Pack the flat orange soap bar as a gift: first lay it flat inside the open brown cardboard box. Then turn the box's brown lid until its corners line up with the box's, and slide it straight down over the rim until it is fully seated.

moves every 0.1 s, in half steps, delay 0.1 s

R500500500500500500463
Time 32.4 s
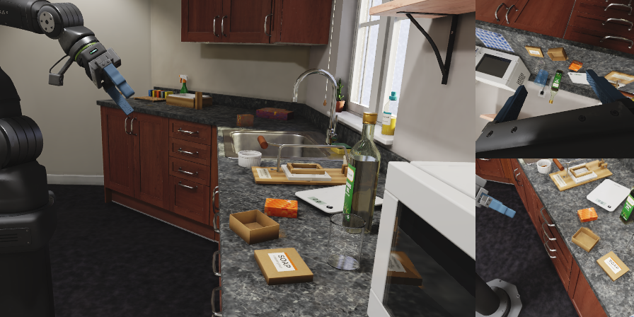C515 R442525464566573483475543587110

R504502502497498501500
R508506501495494502500
R524516504486482507500
R543528511474466513500
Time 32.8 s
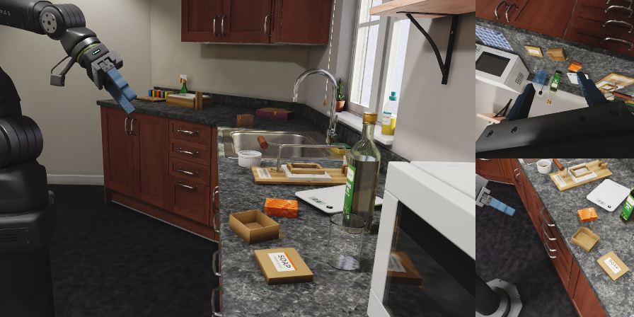C515 R444525464566573483472545584073

R567540517462450520500
R583550520452438522500
R593556523450432523500
R596558526450426523500
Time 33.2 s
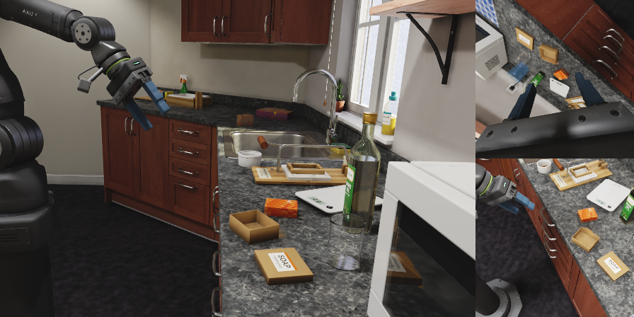C515 R459535468561578485437559550073

R593558527452426522500
R596558526452424522500
R597558529454424523500
R598558531455422521500
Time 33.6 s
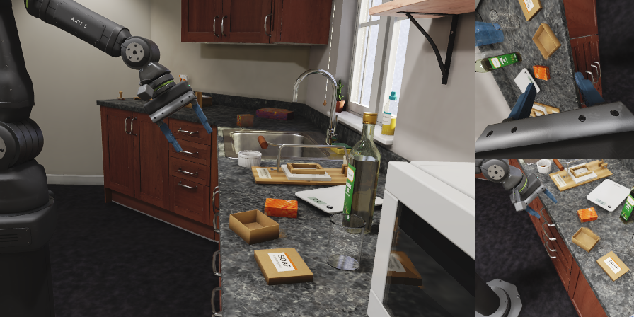C515 R480547474554583488416552485073

R595558532459420519500
R593558532460420519500
R598566531460420519500
R600574532463420518500
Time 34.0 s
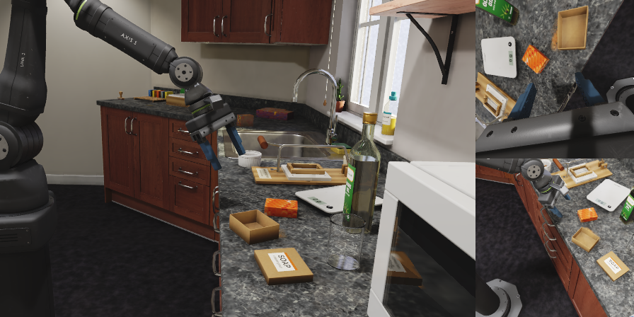C515 R501561481547588491437526427073

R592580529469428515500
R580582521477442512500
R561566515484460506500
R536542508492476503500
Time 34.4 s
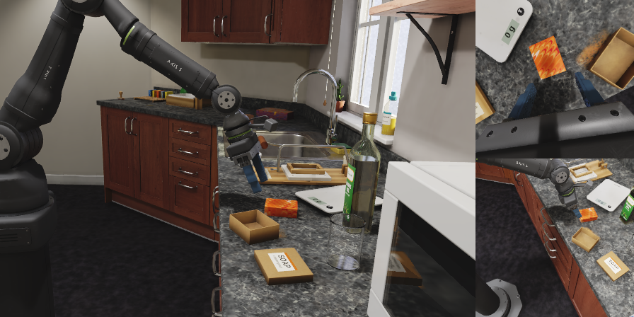C515 R520578487541591494479503402073

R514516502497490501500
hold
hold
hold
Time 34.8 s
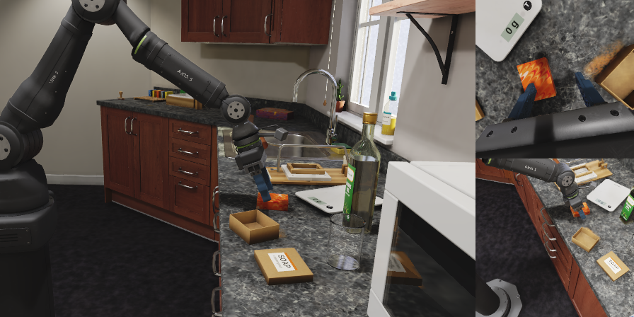C515 R523582487540591494486500401073

hold
R497500507
R491502520500498500500
R482502540500496500500
R475504555500496500500
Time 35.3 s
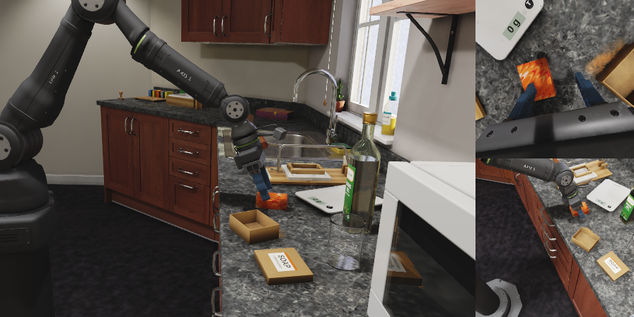C515 R522582489540591495487500401073

R481506546500496500500
R491510529
R503516512
R507522503
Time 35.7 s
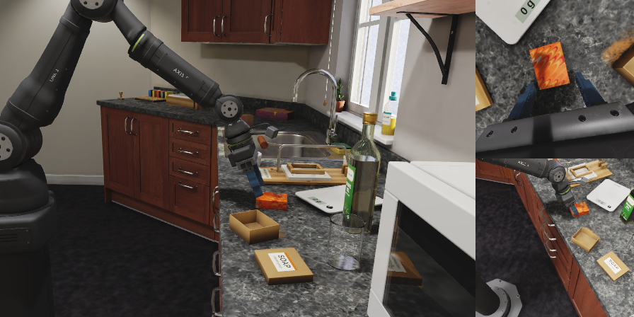C515 R518583498541591495489500401073

R507520499
R504512500
R503504499
hold
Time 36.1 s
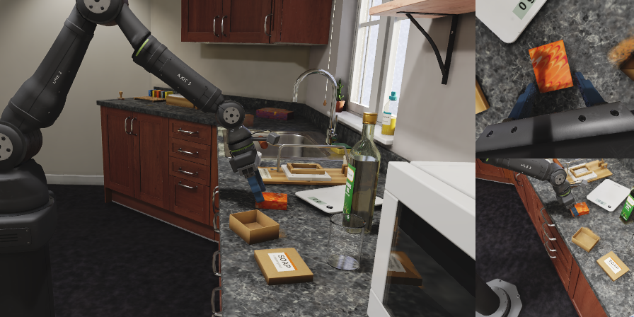C515 R520587499540591496489500401073

hold
hold
R500500500499498502494
hold
R500500500500500500494
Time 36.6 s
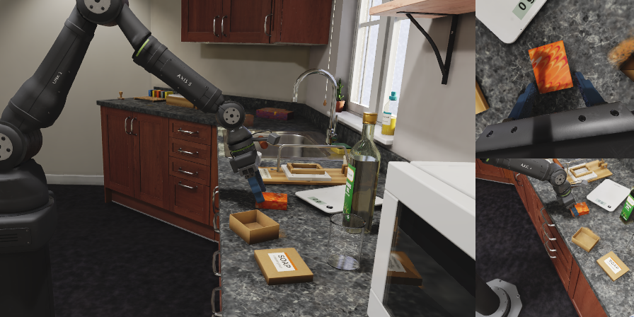C515 R520587499540592496490500401073

R500500500500502500494
R500500500500500500500
hold
R500500500500500500494
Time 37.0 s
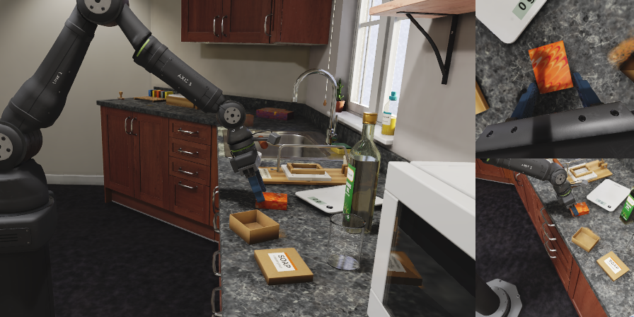C515 R520587499540592496490500401062

hold
R500496500500500500494
R500488500
R499468497500502500500
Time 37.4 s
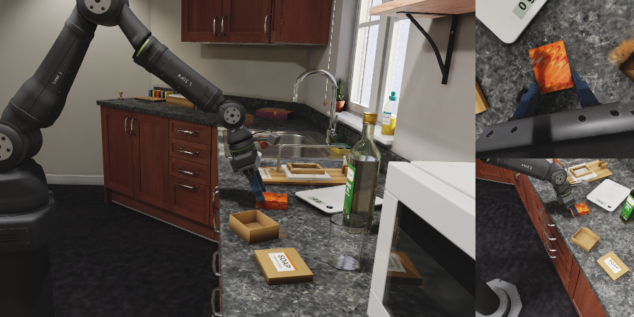C515 R520587499540592496490500401062

R497448492500506500500
R493438477501516498500
R486444458500530500500
R479458440500542500500
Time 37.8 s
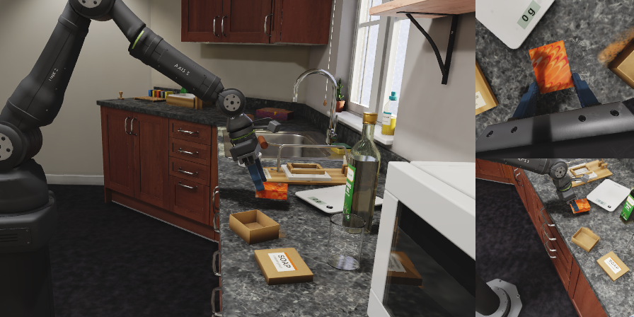C515 R519578496540592494484500401062

R477478430500552500500
R476492423498556499500
R477500419498558499500
R478506418500558500500
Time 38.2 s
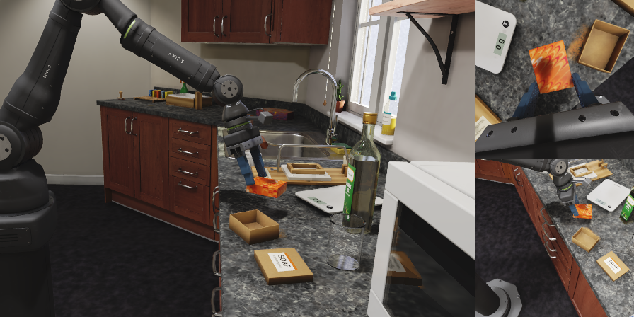C515 R514572482535592480450500413062

R479514420500556500500
R483514431498548499500
R488508444498540499500
R492500464500526500500
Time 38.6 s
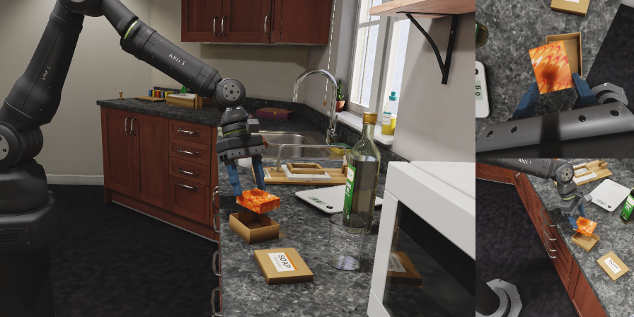C515 R510574465524592468420500440062

R495498478500514500500
R497500492498506499500
hold
hold
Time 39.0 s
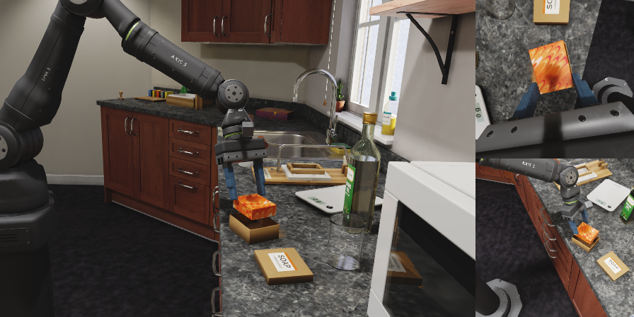C515 R509574460520591465412500452062

hold
R500500500
R501504498
R501512498502500501500
R503518499
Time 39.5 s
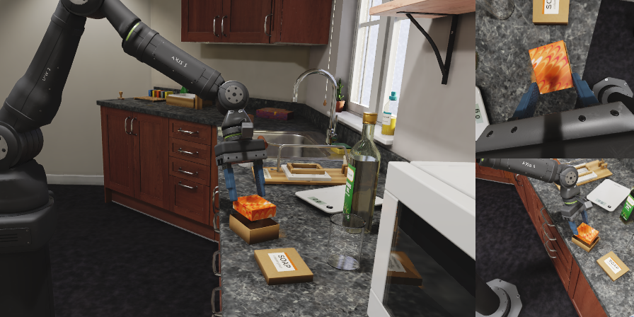C515 R509575460520591465412500452062

R503522499502500501500
R501522498504500502500
R501520498509500504500
R501518498514500508500
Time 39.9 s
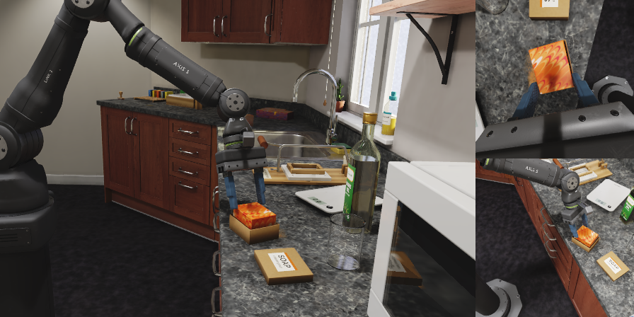C515 R509580459519593467412500452062

R501516498517500510500
R501512498517500510500
R501506498511500505500
R501504498505500502510
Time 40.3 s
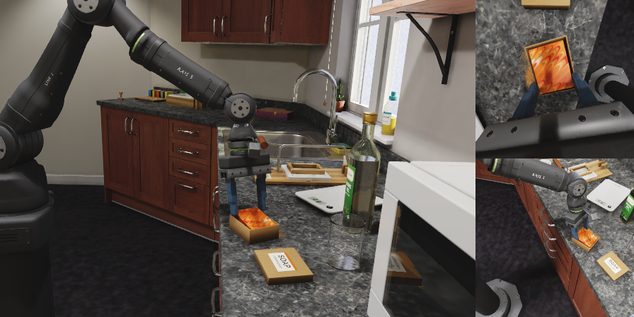C515 R509583459512597478412500452062

R500500500502500501509
hold
hold
hold
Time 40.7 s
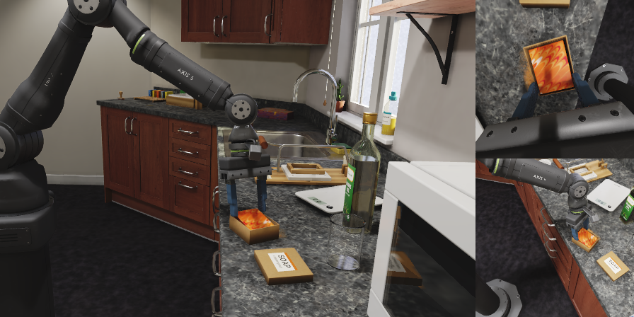C515 R509583459511597480412500452071

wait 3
R500492500
R501480498
R503468493500502500500
R506462483498504499522
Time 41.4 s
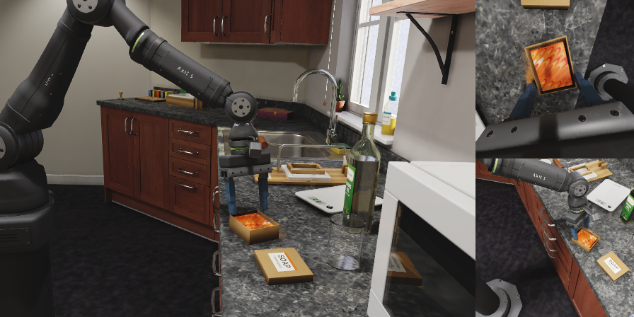C515 R510581459511597480412500452071

R515470463494510499500
R523484440490514498500
R531500417488518497500
R533508403486522496500
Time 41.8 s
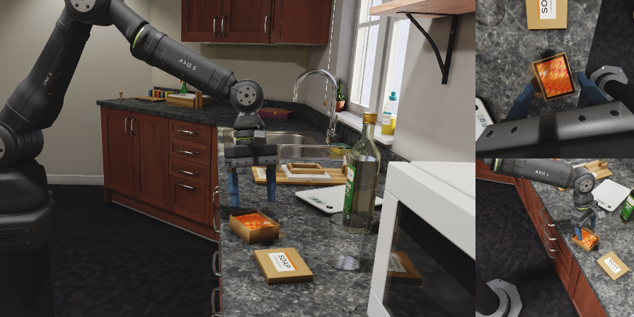C515 R513575451511596475409499458090

R537520396485524495500
R536530398485522493500
R531536413487516494500
R523536429489512495500
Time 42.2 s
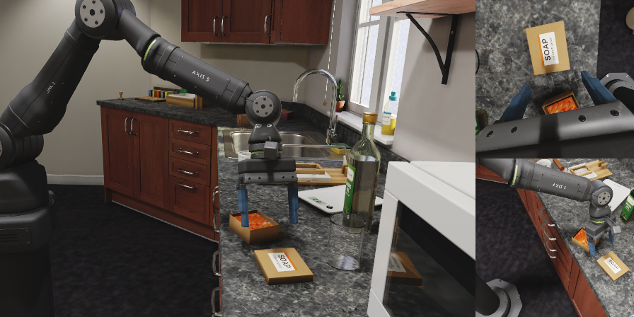C515 R520579430509593464404499473093

R515526456493508497500
R507512479
R503502493
hold
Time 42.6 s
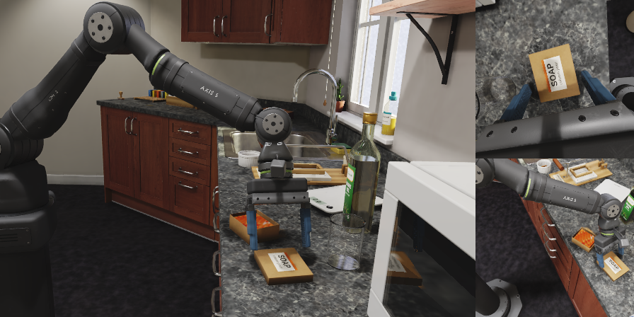C515 R524584419508591459402500480093

hold
R499508497
R501516494
R503526488
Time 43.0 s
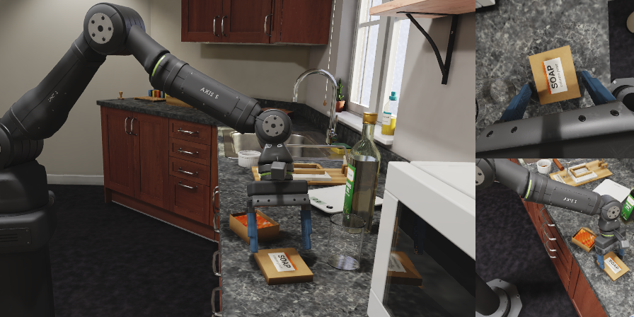C515 R524586418509591459402500479093

R504530486
R503524488
R501514492
hold
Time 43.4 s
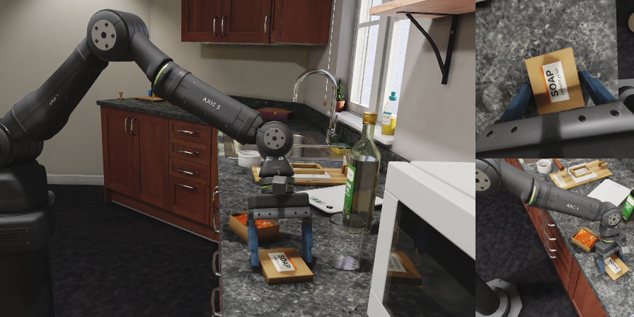C515 R525591416508591459402500479093

hold
hold
R500500500500500500497
hold
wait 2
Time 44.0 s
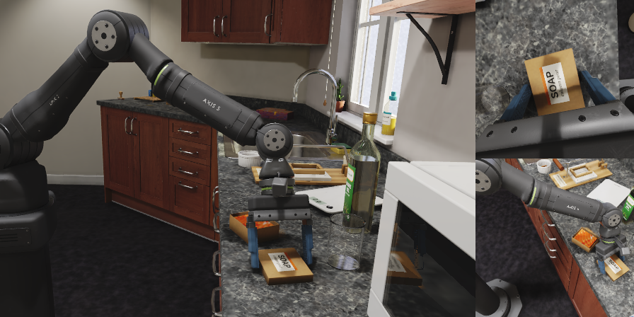C515 R525591416509591459402500479093

R500500500500500500497
hold
R500500500500500500497
hold
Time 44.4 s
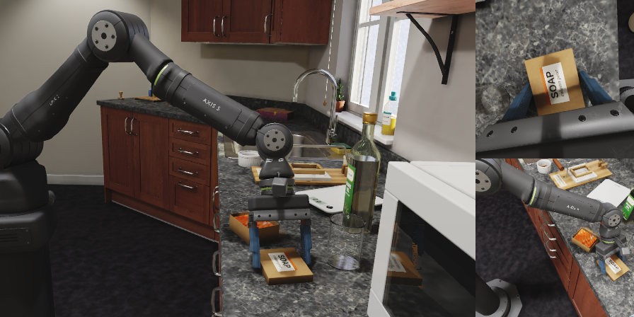C515 R525591416509591459402500479087

R500500500500500500497
hold
R500500500500500500497
hold
R500496500
R500488500
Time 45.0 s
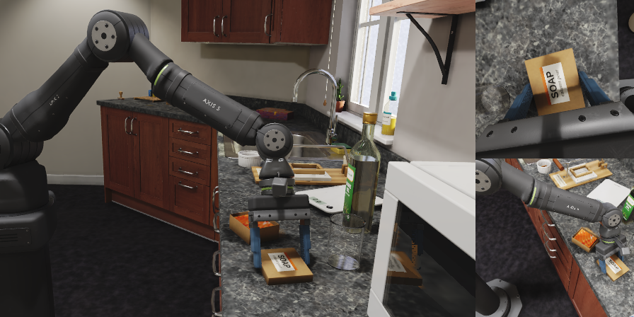C515 R525591416509591459402500479083

R498470504
R497450512500498500500
R491438529500494500500
R483436552500488500500
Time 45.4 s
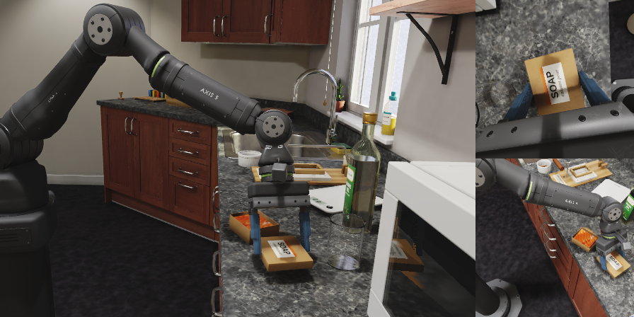C515 R524583417509591459402500478083

R477448575500484500500
R472470591500480500500
R469492596502478501500
R469506598502478501500
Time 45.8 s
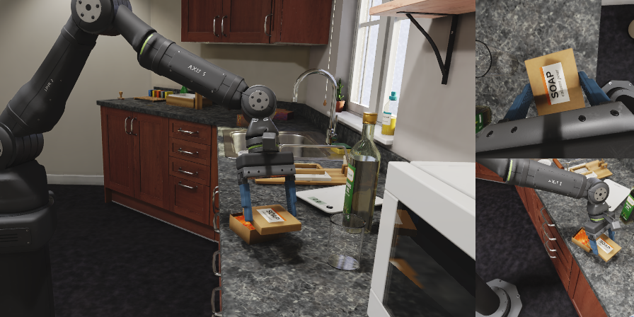C515 R519574434515591460406500466083

R472514586499480502500
R478508567499486502500
R486502544502490501500
R493500525
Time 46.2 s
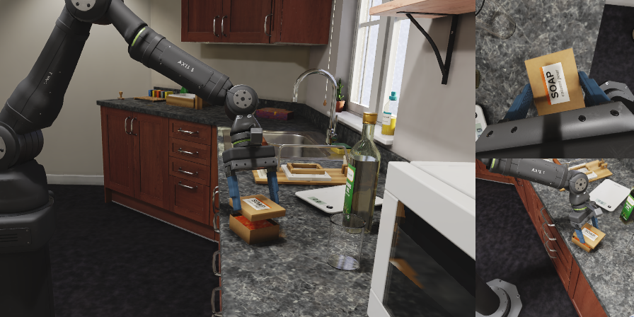C515 R513576449519591462411499455083

R496500509500498500500
hold
R500500500
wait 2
R500504500
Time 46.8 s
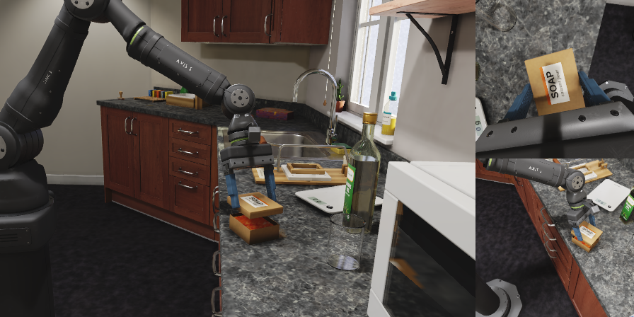C515 R512576453520591463412500452083

R500508500
R502518501
R502522501503500499500
R500524500
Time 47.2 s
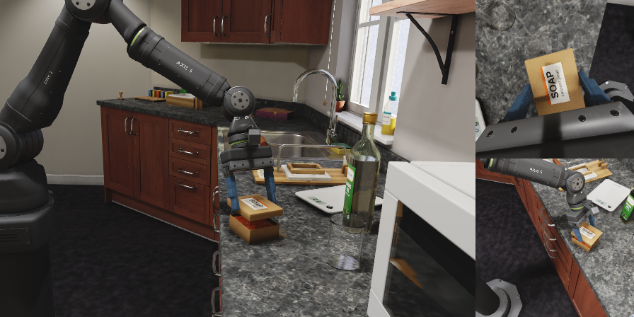C515 R513578453520591463412499452083

R500522500
R500520500
R500518500
R500516500
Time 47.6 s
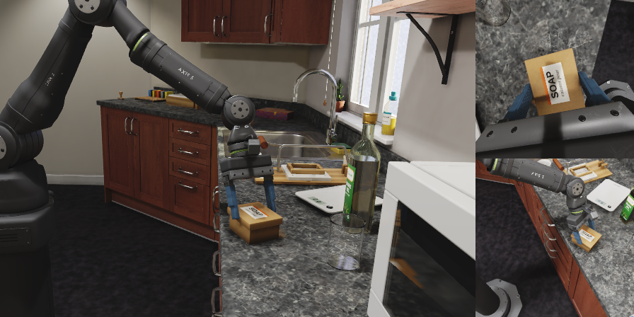C515 R513583453520591464412500452083

R500514500
R500512500
R500512500
R500514500
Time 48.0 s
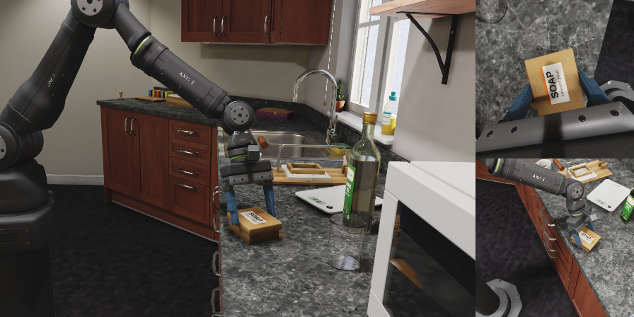C515 R513585453520591464412500452083

hold
R500514500
hold
hold
R500510500500500500504
R500504500500500500511
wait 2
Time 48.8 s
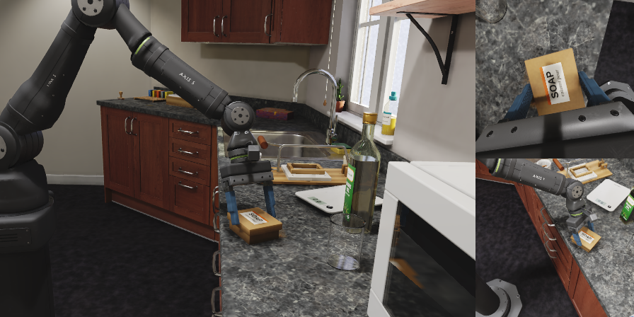C515 R513585453520591463412500452084

hold
R500498500
R500490500
R499476502
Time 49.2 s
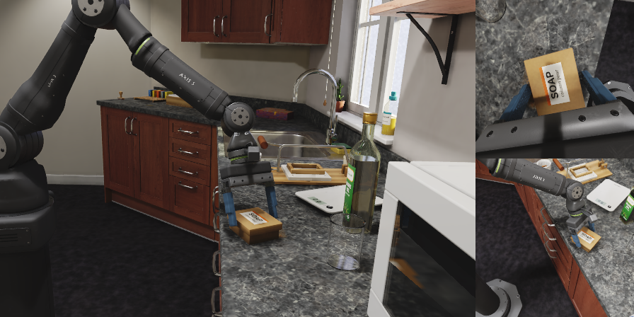C515 R513586453520591463412500452094

R498454504
R497432507
R493422515
R489422519
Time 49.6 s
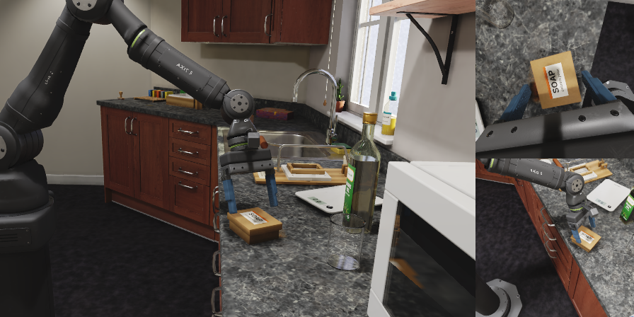C515 R512579453520591463412500452094

R488434521
R489448519
R492468512
R495482506
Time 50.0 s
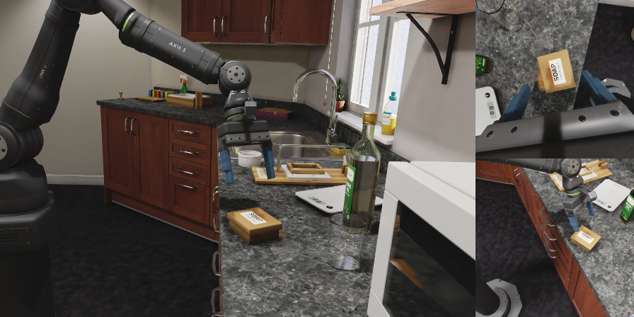C515 R510562458520591463412500452094

hold
hold
R502500501
hold
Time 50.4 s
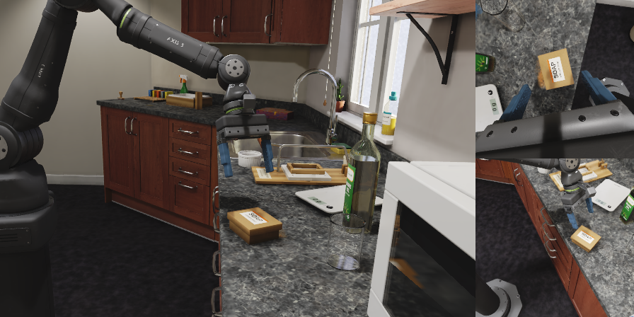C515 R509560459520591463412500452094

R500500500
hold
hold
hold
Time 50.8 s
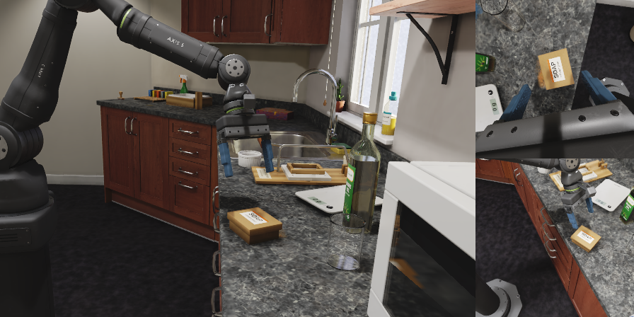C515 R509560459520591463412500452094

hold
hold
hold
hold
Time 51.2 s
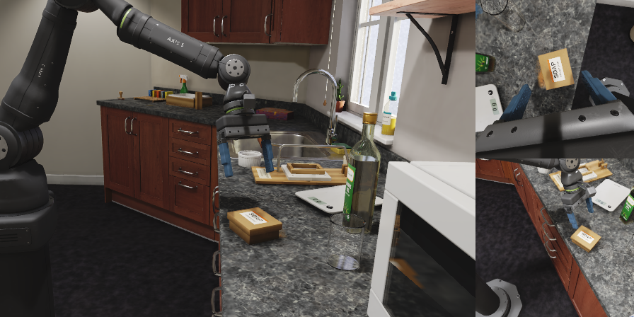C515 R509560459520591463412500452094

done
